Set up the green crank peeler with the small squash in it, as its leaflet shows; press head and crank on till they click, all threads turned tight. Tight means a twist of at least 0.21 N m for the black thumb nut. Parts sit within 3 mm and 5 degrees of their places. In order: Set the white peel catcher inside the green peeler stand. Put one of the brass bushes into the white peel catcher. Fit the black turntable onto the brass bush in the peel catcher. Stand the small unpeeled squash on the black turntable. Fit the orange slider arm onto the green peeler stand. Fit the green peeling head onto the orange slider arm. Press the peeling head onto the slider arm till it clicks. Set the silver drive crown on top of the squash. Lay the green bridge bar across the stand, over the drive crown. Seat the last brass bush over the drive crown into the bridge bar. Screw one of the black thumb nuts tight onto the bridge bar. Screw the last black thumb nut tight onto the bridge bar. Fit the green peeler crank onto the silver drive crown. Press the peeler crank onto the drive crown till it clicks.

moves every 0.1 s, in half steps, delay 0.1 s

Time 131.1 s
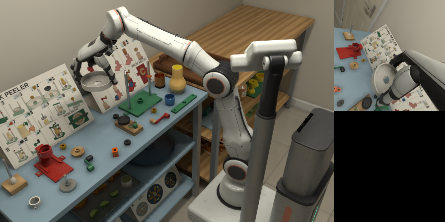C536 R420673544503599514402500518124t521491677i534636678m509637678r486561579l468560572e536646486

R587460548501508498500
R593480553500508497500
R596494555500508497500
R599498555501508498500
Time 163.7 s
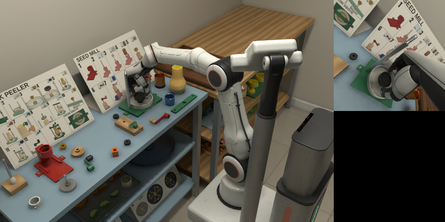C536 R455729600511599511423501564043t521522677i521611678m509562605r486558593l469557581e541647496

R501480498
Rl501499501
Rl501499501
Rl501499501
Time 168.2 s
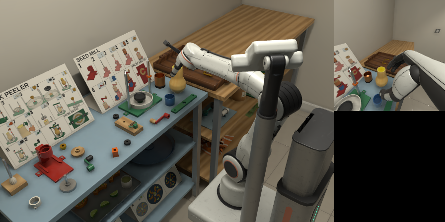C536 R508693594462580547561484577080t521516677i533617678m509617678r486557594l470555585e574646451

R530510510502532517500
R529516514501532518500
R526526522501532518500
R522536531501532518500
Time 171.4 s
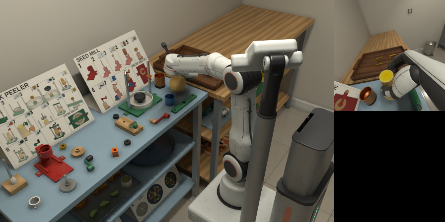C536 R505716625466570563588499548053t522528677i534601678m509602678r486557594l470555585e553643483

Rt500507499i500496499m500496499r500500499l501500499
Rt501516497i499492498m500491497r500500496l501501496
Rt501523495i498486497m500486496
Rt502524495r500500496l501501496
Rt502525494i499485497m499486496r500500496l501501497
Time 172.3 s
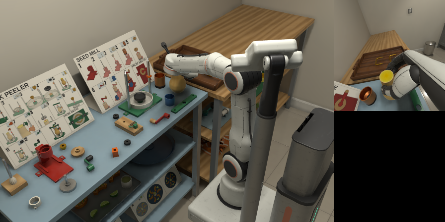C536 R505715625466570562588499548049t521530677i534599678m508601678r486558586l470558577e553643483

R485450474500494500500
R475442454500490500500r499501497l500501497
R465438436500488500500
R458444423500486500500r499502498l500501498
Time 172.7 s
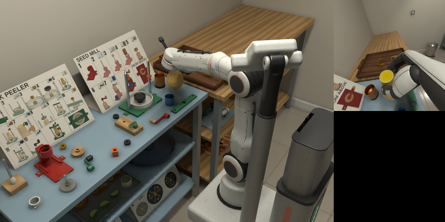C536 R500705618463571561585499553049t521530677i534599678m508601678r486558582l469559574e556642478

R455452421500484500500
R450462417499484502500
R449476414499484502500r500502499
R448492416499484502500
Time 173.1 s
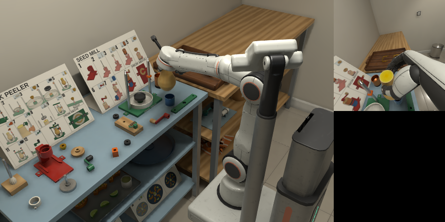C536 R489696600457570557579499561049t521530677i534599678m508601678r486560580l469560572e564642468

R449504419499484502500
R450508440499486502500
R450508467500490500500
R447508500
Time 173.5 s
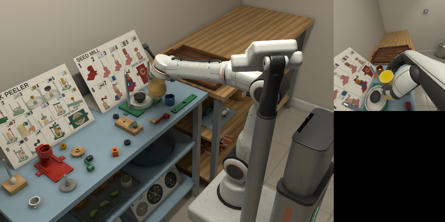C536 R478696585452570553573499569049t521530677i534599678m508600678r486561580l469560572e570643465

R444508528499496502500
R446506542
R449504544
R454502541t504526494i498487497
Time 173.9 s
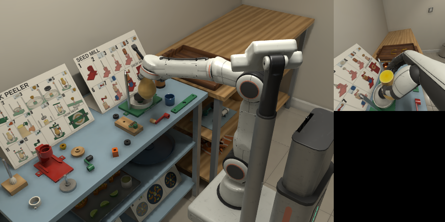C536 R464699592451570551571499570049t521530677i534599678m508600678r486561580l469560572e558642474

R462502534
R471502526
R478502519
R490500510
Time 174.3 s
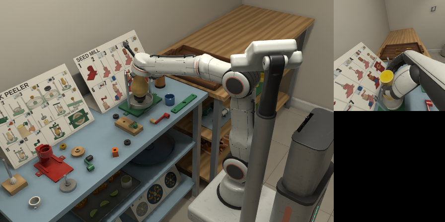C536 R457701599451571551571499570049t521530677i533599678m508600678r486561580l469560572e550643480

hold
hold
hold
hold
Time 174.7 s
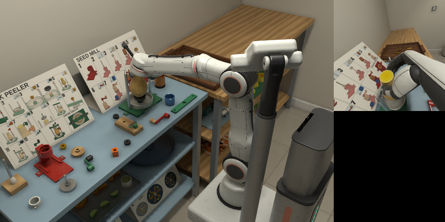C536 R456701599450570551571499570049t521530677i533599678m508600678r486561580l469560572e549643480

R504494498500500500500
R506492499498500499500
hold
R504496498
hold
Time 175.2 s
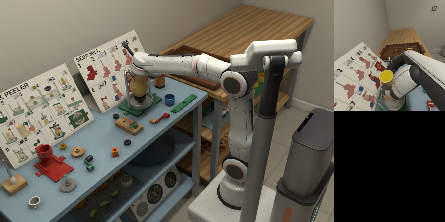C536 R457700599451571551571499570049t521530677i533599678m508600678r486561580l469560572e550643480

hold
R501500498
R501506498498500499500
R503508500
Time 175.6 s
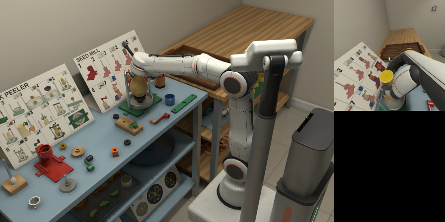C536 R457701599451571551571499570049t521530677i533599678m508600678r486561580l469560572e550643480

R503506500
hold
hold
hold
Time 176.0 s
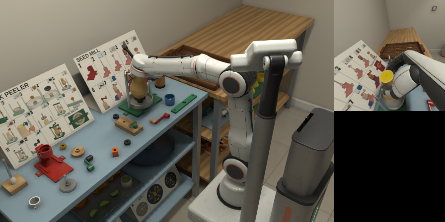C536 R457703599451572550571499570049t522530677i533599678m508600678r486561580l469560572e549643481

R503498500t502520496i499490498m500491498
Rt501507499i500497499m500497499
Rt500499500i500501500m500501500
Rt500499500i500501500m500501500
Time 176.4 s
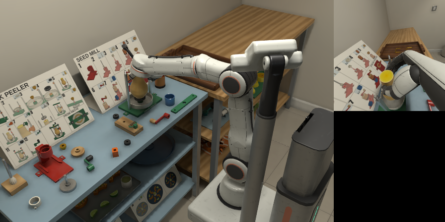C536 R457703599451571550571499570050t522529677i533600678m508601678r486561580l469560572e549643481

Rt500498500i500502500m500502500
Rt500498500i500502500m500502500
Rt500496500i500506500m500505500r500499502l500499502
Rt500497500r500500505
Rt500499500r500497508l501497507
Rt500501500r500498505l501498504
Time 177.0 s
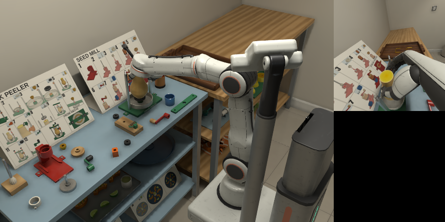C536 R457703599451571550571499570061t521524677i533606678m508606678r486560582l469559574e549643481

R502498497t500499500i500502500m501502500r500496506l501498507
R508496493t500498500i500503500m501503500r500498505l501499506
R514492488
R524486478r500500503
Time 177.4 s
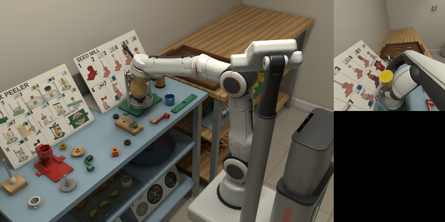C536 R457703599451571550571499570064t521524677i533609678m509609678r486557590l470556582e550643480

R532482467r500501502l500500501
R535478464
R534480465
R526486475
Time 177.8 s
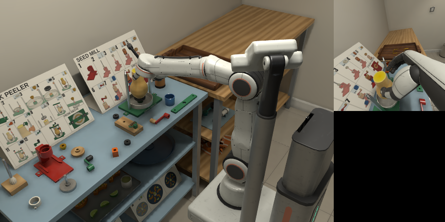C536 R463699592451571550571499570066t521523677i533610678m509610678r486557593l470556584e557642475

R518490483
hold
R503498500
R502500501498500499500
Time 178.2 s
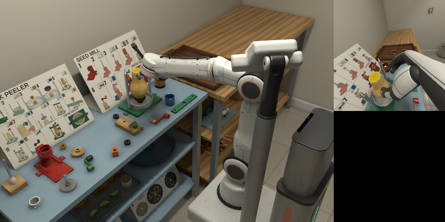C536 R467697588451571550571499570066t521523677i533610678m509610678r486557594l470556584e562642472

hold
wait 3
Rt500499500i500502500m500499499
Rt500491501i498511502m499485493
Rt500477502i494524502m498464471
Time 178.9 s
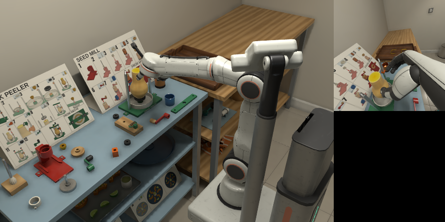C536 R467697588451572550571499570067t521522677i533611678m509609677r486557594l470556584e561642472

Rt500468500i490532499m499455444
Rt500471497i491525496m500472445
Ri494514496m502488464
Rm501499484
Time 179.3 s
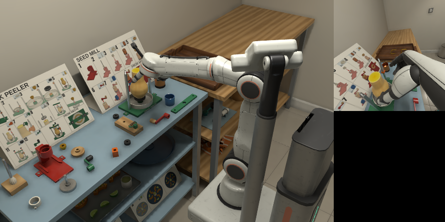C536 R467697588451572550571499570091t521491677i524643678m508564624r486557594l470556584e561642472

Rm501499491
hold
R501498498t500502501i499491502
R497502490t500508502i499486502
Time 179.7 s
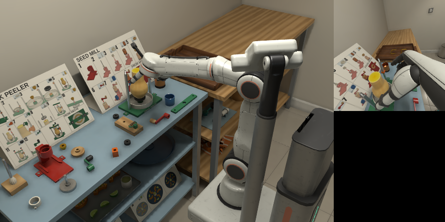C536 R467697588451572550571499570100t521484675i522648676m509562606r486557594l470556584e561642472

R494506478498504499500t500512501i500483501
R485514456494508495500t500513501i500488500
R475520436491510496500i500489500
R470528420489514494500i500487500
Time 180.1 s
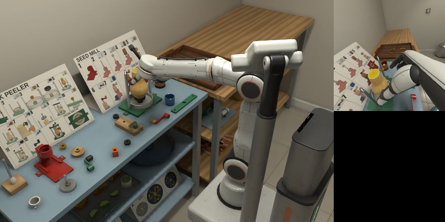C536 R466699583454574550573500568080t521495678i521630678m509562606r486557594l470556584e561642472

R468530413488516493500t500503498i500488500
R466532409485514494500t500509499i500488500
R467534410485514494500t500511500i500488500
R467532410485514494500t500512500i500488500
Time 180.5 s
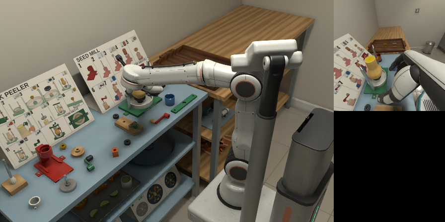C536 R459705565463579548581502559064t521504677i521615678m509562606r486557594l470556584e555642475

R466534409483514492500t500512500i500488500
R467532410485514494500t500511500i500494500
R466532409485516494500t500511500i500495500
R467532410485516494500t500511500i500496500
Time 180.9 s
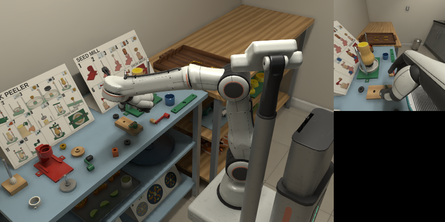C536 R453713545472585544587503549042t521518677i521601678m509562606r486557594l470556584e543643476

R467534410485514494500t500511500
R469532412485514494500t500506500i500499500
R467532410485514494500t500505499i500493499m500500499r500500499l501500499
R467532410485514494500t500501500i500499500m499500500r500500501l501500500
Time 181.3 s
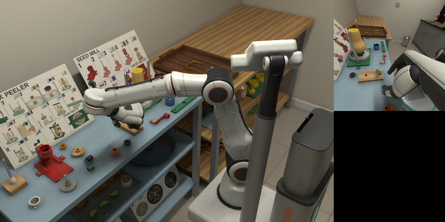C536 R445721522483591538593502536028t521531677i522598678m509562606r486557594l470556584e526648475

R469532412485514494500t500504500
R473530417485514494500t501508499i501493499m500500499r500500499l500500499
R474528428486512495500t500501500i499501500m500500501r499500500l500500501
R481520446490508497500t500501500i499502500
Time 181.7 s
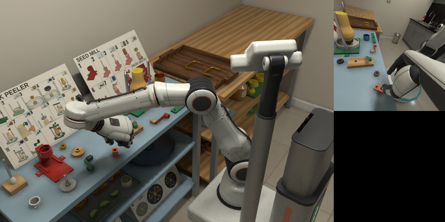C536 R439727505491594532596500527022t522535676i522595678m509562605r486557594l470556584e516653473

R490512467494506498500m500500501r500500501l500500501
R496502485
hold
hold
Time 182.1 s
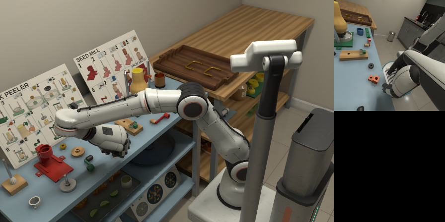C536 R436731497495596528598499522022t522536676i521597678m509562606r486557594l470556585e510657472

hold
R502498501499500502500
R502500501
R500504510
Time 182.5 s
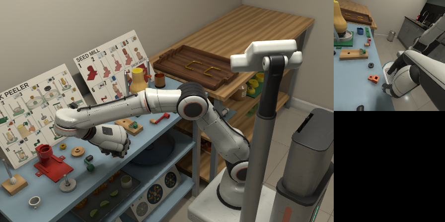C536 R436731497494596527598499522022t522536676i521597678m509562606r486557594l470556585e511656472

R499510522
R493518535500498500500
R492526544
R494528538
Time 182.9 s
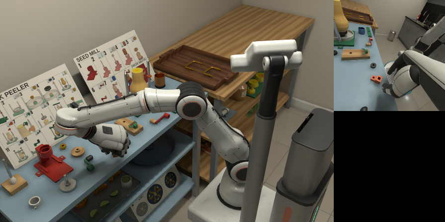C536 R435734502494596527597499522022t522536676i521597678m509562606r486557594l470556585e509658474

R498528523t500502500i500498500
R499524512t500505500i500495500
R501522506
R502512504t500504500i500495500
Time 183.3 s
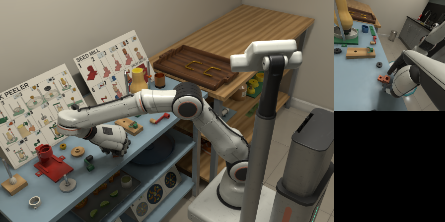C536 R434740507494596527597499522019t522538676i522595678m509562606r486557594l470556585e507659475

Rt499503500i500495500
R503498500t499503500i500495500
Rt499503500i500495500
Rt500503500i500495500
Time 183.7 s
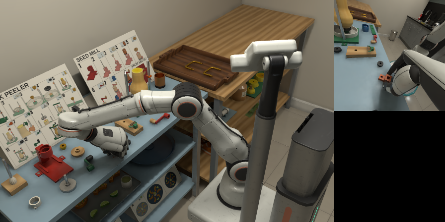C536 R434742507494596527597499523011t521543676i522589678m509562606r486557594l470556585e507659475

Rt500504500i500494500
Rt501505499i501494498m500500499r500500499l500500499
Rt501512497i502488496m500500496r500500496l501500496
Rt502519494i503483493m500499495
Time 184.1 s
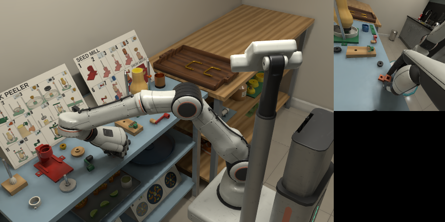C536 R434742507494596527597500523009t521544677i522585679m509562605r486557594l470556585e507659475

Rm500500495r500500496l501501496
Rt502519494i503482494m500500495r500500496l501501496
Rm500500495r500500496
R503498502m500500496r500501496l501501497
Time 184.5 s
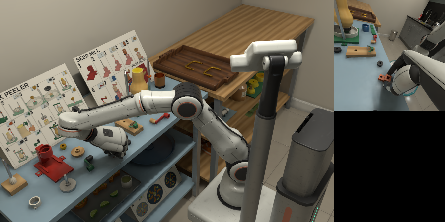C536 R434742507494596527597500523007t521546676i522585678m509562600r486557589l470556580e507659475

Ri503481494m500500496r500501496l500501497
Rt502518495m500500496r500501496l500501497
hold
Rm500500496r499501497l500501497
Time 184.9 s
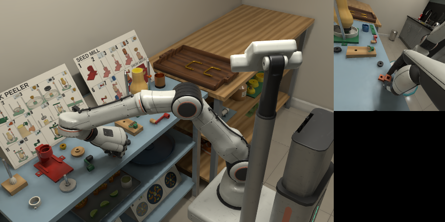C536 R434742508494596527597500523007t521546676i522585678m509562594r486558584l470558575e507659475

hold
R502492501m500501497r499502498
R503480502
R506468509500494500500
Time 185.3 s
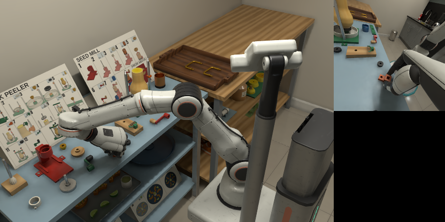C536 R434741508494596527597499523007t521545676i522585678m510562590r486559581l469559573e507659475

R512460524500484500500m500501499r500502499l500501500
R517456543500476500500
R522454557500470500500
R525456564500464500500
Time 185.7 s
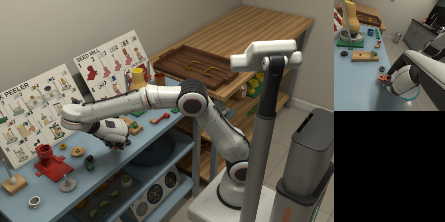C536 R435734513491596526594500533008t521545676i522585678m510564589r486561580l469560572e513655476

R526456565500462500500
R527456568500462500500
R525458566503464500500
R525458566503464500500
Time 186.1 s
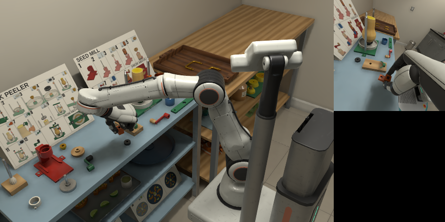C536 R440724527485596521581500558008t521545676i522585678m510564589r486561580l469560572e527648477

R525456566502464501500
R525456566502464501500
R525456566502462501500
R524456568502462501500
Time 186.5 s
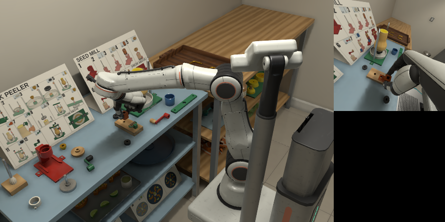C536 R445716541479596516562500578008t521545676i522585678m510564589r486561580l469560572e541644478

R524456568502464501500
R524456568503464500500
R525456566502464501500
R523458565503464502500
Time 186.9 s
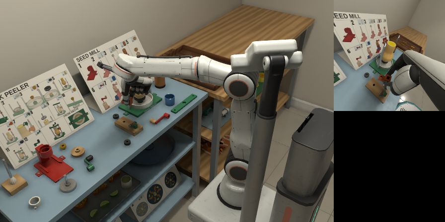C536 R449707555476597509537500593008t521545676i522585678m510564589r486561580l469560572e552642476

R522458564503466502500
R520460560502468501500
R518462556502470501500
R517466550502472501500
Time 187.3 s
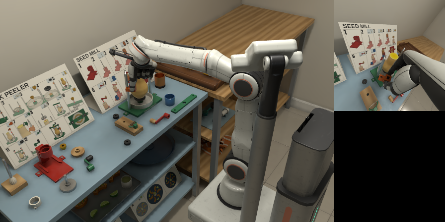C536 R454698569475597502512501599008t521545676i522585678m510564589r486561580l469560572e556642475

R517470548502474501500
R515470546502476504500
R515472544502478504500
R516472542502478501500
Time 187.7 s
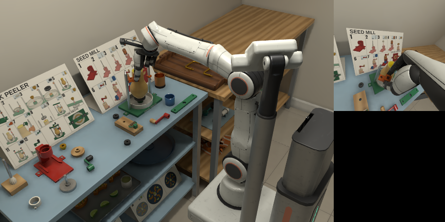C536 R457692579474597497491501600008t521545676i522585678m510564589r486561580l469560572e555642477

R513474542502478501500
R513474542502478501500
R516474542502476501500
R514474541502476501500
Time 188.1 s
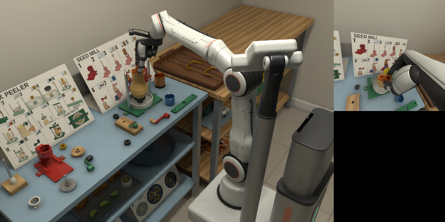C536 R460686588475597493474500596008t521545676i522585678m510564589r486561580l469560572e552643482

R515476544502476501500
R515478544499476502500
R515478544499476502500
R516478545502474501500
